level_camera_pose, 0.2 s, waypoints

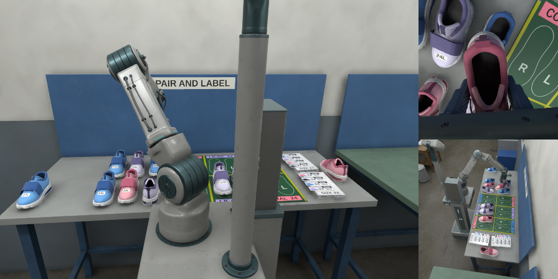R -237 439 1139, -1 100 0, 81 0 58, 51. Base. Camera 585, 0 34 94, 100 -1 0
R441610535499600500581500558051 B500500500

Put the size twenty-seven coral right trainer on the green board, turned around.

R452610545499600500597500525038
